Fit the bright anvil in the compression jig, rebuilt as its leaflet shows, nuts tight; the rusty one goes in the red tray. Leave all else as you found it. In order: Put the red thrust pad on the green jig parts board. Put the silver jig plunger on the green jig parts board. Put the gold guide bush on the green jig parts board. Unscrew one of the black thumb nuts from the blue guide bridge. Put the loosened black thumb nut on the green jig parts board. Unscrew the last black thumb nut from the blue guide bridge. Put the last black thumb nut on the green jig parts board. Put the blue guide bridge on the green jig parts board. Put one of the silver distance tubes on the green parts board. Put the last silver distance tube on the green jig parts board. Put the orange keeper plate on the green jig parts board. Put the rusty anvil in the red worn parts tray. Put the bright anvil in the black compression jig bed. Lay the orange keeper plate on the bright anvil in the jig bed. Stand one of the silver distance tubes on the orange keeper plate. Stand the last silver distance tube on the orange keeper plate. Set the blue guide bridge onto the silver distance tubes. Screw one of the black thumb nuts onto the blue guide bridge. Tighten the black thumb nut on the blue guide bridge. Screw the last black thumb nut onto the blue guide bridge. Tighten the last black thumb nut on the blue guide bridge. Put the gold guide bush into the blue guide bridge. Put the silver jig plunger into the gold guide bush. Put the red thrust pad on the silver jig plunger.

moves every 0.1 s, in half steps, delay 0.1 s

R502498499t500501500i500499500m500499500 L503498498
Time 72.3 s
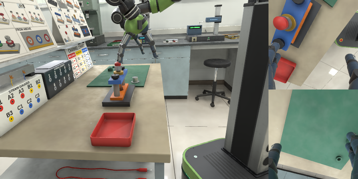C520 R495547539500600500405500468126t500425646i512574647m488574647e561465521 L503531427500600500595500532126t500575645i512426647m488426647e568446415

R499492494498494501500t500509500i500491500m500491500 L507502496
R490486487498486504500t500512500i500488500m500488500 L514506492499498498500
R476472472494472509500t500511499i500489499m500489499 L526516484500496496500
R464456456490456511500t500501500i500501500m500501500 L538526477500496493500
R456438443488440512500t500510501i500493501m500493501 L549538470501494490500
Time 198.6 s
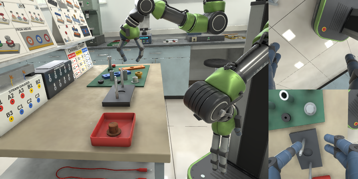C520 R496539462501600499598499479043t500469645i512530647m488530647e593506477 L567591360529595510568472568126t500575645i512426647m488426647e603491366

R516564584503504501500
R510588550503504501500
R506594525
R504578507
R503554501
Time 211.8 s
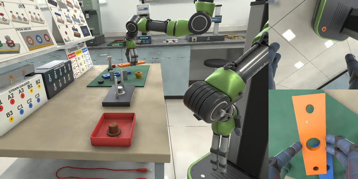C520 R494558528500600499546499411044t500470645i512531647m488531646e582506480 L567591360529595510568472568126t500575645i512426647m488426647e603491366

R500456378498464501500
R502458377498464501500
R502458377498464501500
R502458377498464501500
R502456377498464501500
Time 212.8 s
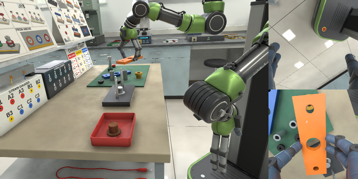C520 R494540472500600499587500450044t500470645i512531647m488531646e592506477 L567591360529595510568472568126t500575645i512426647m488426647e603491366

R499480372498462501500
R499488372498464501500
R500494378499464498500
R502498389499468498500
R501506417499476498500
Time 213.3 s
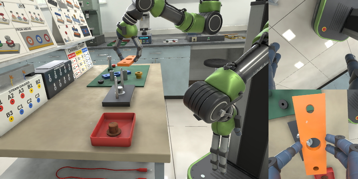C520 R493536444501600500597499477044t500470645i512531647m488531646e585506474 L567591360529595510568472568126t500575645i512426647m488426647e603491366

R501514448498486501500
hold
hold
R502498499
hold
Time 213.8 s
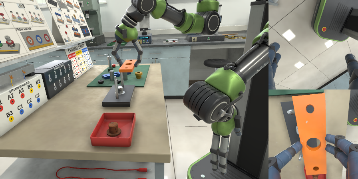C520 R493539433501600500599499488044t500470645i512531647m488531646e583506472 L567591360529595510568472568126t500575645i512426647m488426647e603491366

R502498499500498500500
hold
hold
R490496504
R477498505
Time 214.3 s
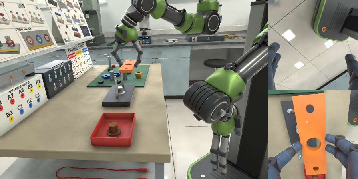C520 R493539432501600500599499489044t500470645i512531647m488531646e583506472 L567591360529595510568472568126t500575645i512426647m488426647e603491366

R456498506
R445502506502500499500
R450510507
R465520505
R486524504
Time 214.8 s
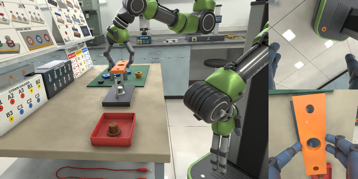C520 R484540434502600500599498489044t500470645i512531647m488531646e576504469 L567591360529595510568472568126t500575645i512426647m488426647e603491366

R497524502
R503524501
R503526501
R503530501
R502536499
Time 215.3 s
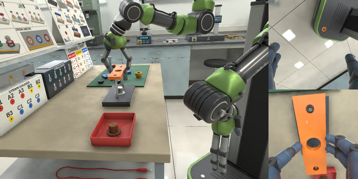C520 R482546434502600501599498489044t500470645i512531647m488531646e575504469 L567591360529595510568472568126t500575645i512426647m488426647e604491366

R502550499
R503560501
R503556501
R503546501
R503538501
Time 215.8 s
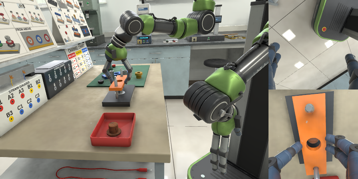C520 R482558434502600501599498489044t500470645i512531647m488531646e576505469 L567591360529595510568472568126t500575645i512426647m488426647e603491366

R503536501
R503530501
R503522501
R502512499
hold
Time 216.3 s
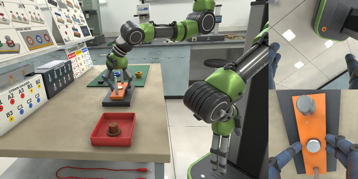C520 R482566434502600501599498489044t500470645i512531647m488531646e576505469 L567591360529595510568472568126t500575645i512426647m488426647e603491366

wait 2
Rt500511498i500491498m500490498
R503494501t500500501i500499500m500499500
Rt500499500i500501500m500501500
R501490502t500498500i500503500m500503500
R501482502t500497499i500504500m500504500
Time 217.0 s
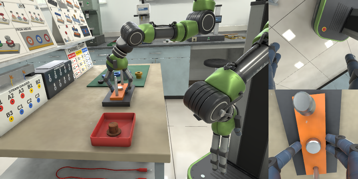C520 R482566434502600501599499489047t500468645i512532647m488532647e576505469 L567591360529595510568472568126t500575645i512426647m488426647e603491366

R503470501t500492500i500508500m500508500
R503450501i500506500m500506500
R502430499
R501414502
R500408504
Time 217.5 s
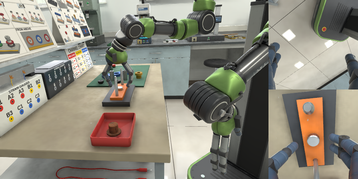C520 R482558434501600500599499489062t500460645i512539647m488539647e576505470 L567591360529595510568472568126t500575645i512426647m488426647e603491366

R496410521500502500500
R492416540499506498500
R485438570499510498500
R478462594500512500500
R474490610502512499500
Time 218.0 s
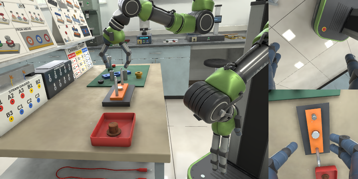C520 R480540440502600500599498486063t500459645i512540647m488540647e574504470 L567591360529595510568472568126t500575645i512426647m488426647e603491366

R473508617502514499500
R472522618501514502500
R472530616501514502500
R473540613501514502500
R475544609501514502500
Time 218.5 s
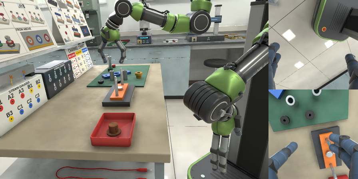C520 R473541466502600500597498476063t500459645i512540647m488540647e573504474 L567591360529595510568472568126t500575645i512426647m488426647e603491366

R477546601502512503500
R479542588502510503500
R487536562502508503500
R494528536
R499518514501502502500
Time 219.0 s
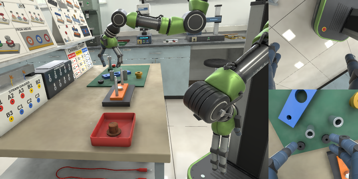C520 R468551487501600500594499467063t500459645i512540647m488540647e570504478 L567591360529595510568472568126t500575645i512426647m488426647e603491366

hold
hold
hold
R502508499t500504500i500496500m500496500
R500516500t500512500i500488500m500488500
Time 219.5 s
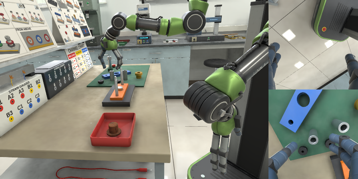C520 R467554489500600500594500466063t500459645i512540647m488540647e570504478 L567591360529595510568472568126t500575645i512426647m488426647e603491366

R500526500t500506500i500496500m500496500
R499528498t500502500i500498500m500498500
R502526499t500501500i500498500m500499500
R502518499t500510498i500491499m500491499
R502510499t500503500i500497500m500497500
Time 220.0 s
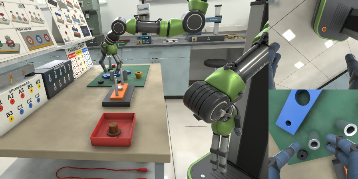C520 R467560489500600500594500466048t500467645i512532647m488533647e570504478 L567591360529595510568472568126t500575645i512426647m488426647e603491366

Rt500504499i500496499m500496499
Rt500499501i500499500m500499500
Rt500499501i500499500m500499500
hold
Rt500503500i500496500m500497500
R504500500t500512500i500488500m500489500
R504502500t500512500m500489500
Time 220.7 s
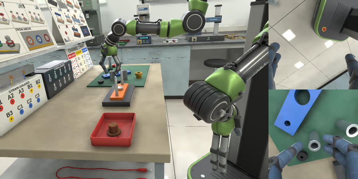C520 R467561489500600500594500466036t500473645i512526646m488526646e570504478 L567591360529595510568472568126t500575645i512426647m488426647e603491366

Rt500512500i500488500m500489500
Rt500503499i500498500m500499500
Rt500507497i500495498m500496499
Rt500512494i500491496m500492497
R502496499498500497500t500514494i500488495m500489496
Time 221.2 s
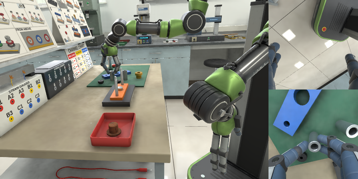C520 R467562489500600500594500466015t500484645i512516646m488517646e570504478 L567591360529595510568472568126t500575645i512426647m488426647e603491366

R502490499497500495500
R502482499t500513495i500488495m500489496
R501472494
R506458475
R511444449
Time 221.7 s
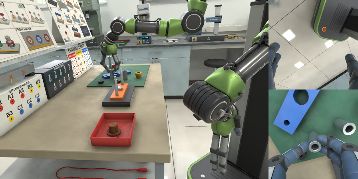C520 R467559488502600499594497466013t500485644i512516646m488516646e569503478 L567591360529595510568472568126t500575645i512426647m488426647e603491366

R518440419
R521440400
R524442389
R523442385
R523442385
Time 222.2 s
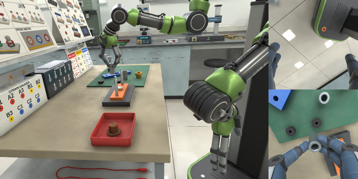C520 R470546469502600499594498466013t500485644i512516646m488516646e571504475 L567591360529595510568472568126t500575645i512426647m488426647e603491366

R523442385
R523444385499498498500
R522446383
R523452380
R523462380
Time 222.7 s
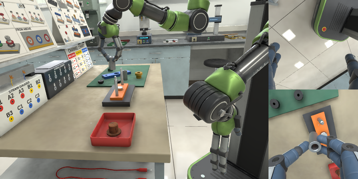C520 R475534442502600499594498467013t500485644i512516646m488516646e568503468 L567591360529595510568472568126t500575645i512426647m488426647e603491366

R523478385
R522492395
R517504421
R511512453
R506510480
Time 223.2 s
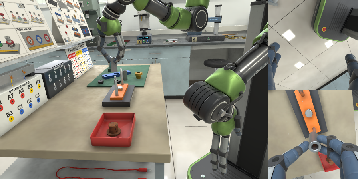C520 R479531419503600499594497467013t500485644i512516646m488516646e564500459 L567591360529595510568472568126t500575645i512426647m488426647e604491366

hold
R503500501
hold
hold
R501502502497500499500
R499506503496500498500
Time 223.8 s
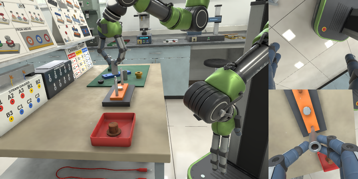C520 R480533418503600499594497467013t500485644i512516646m488516646e564500459 L567591360529595510568472568126t500575645i512426647m488426647e604491366

R500514504t500512496i500487496
R502518503
R503522501
R503524501
R503526501
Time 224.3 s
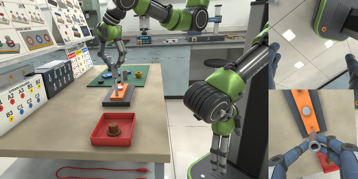C520 R479536418504600497594495467013t500485645i512515646m488515646e565501460 L567591360529595510568472568126t500575645i512426647m488426647e604491366

R503530501
R500542500
R500558500
R503564501
R503562501
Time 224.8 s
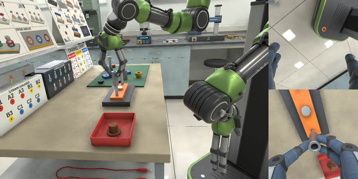C520 R479545418504600497594495467013t500485645i512515646m488515646e566501460 L567591360529595510568472568126t500575645i512426647m488426647e604491366

R503546501
R501530502
R501514502
hold
hold
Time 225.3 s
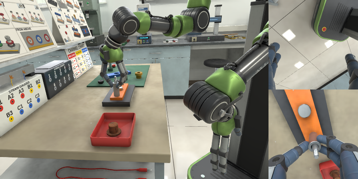C520 R479555418504600497594495467013t500485645i512515646m488515646e567501461 L567591360529595510568472568126t500575645i512426647m488426647e604491366

hold
R503498501t500509497i500490496m500492497
R503496501t500503499i500497499m500497499
R503494501t500499500i500501500m500501500
R501492502t500498500i500502500m500502500
R501480502t500497500i500503500m500503500
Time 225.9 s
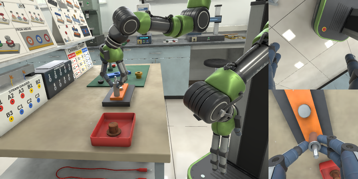C520 R479555418504600497594495467016t500483645i512517647m488517646e567502461 L567591360529595510568472568126t500575645i512426647m488426647e603491366

R501466502t500496500i500504500m500504500
R502442508t500490500i500510500m500511500
R504426521499500498500t500491500m500509500
R506430552t500493500
R510450585
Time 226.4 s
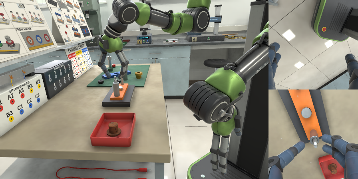C520 R479544420504600497594495467036t500473645i512526647m488527646e567502461 L567591360529595510568472568126t500575645i512426647m488426647e603491366

R512474612
R513490628
R513498633500502500500
R513502635
R513508633503502501500
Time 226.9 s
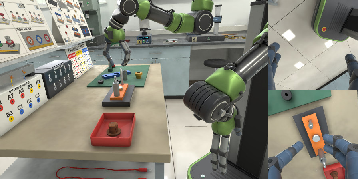C520 R482540447505600496594494467039t500471645i512528647m488528646e574504470 L567591360529595510568472568126t500575645i512426647m488426647e603491366

R512516631504502502500
R513528628505502504500
R514538625503502505500
R513546617504502507500
R513548602
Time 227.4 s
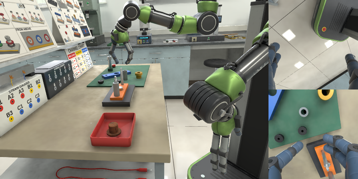C520 R484546476503600498594497465039t500471645i512528647m488528646e583506476 L567591360529595510568472568126t500575645i512426647m488426647e603491366

R509544572505500504500
R506534544
R504522518
hold
hold
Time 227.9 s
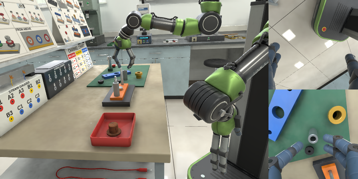C520 R485554489500600500594499465039t500471645i512528647m488528646e587506477 L567591360529595510568472568126t500575645i512426647m488426647e603491366

hold
R500506500
R498516501
R498526501
R499528503
R501526502
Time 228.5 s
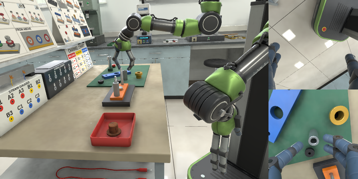C520 R485557489500600500594500465039t500471645i512528647m488528646e587506477 L567591360529595510568472568126t500575645i512426647m488426647e603491366

R501518502
R502510499
hold
hold
hold
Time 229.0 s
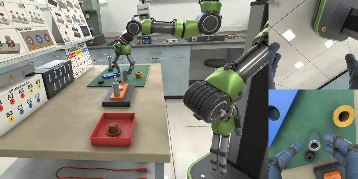C520 R485561489500600500594500465039t500471645i512528647m488528646e587506477 L567591360529595510568472568126t500575645i512426647m488426647e603491366

R503502501t500503501i500495500m500497501
R504504500t500511501i500488500m500489501
R504504500t500512500i500488500m500488500
Rt500512500i500489500m500487500
Rt500505499i500496499m500496499
Rt500508496i500493497m500494497
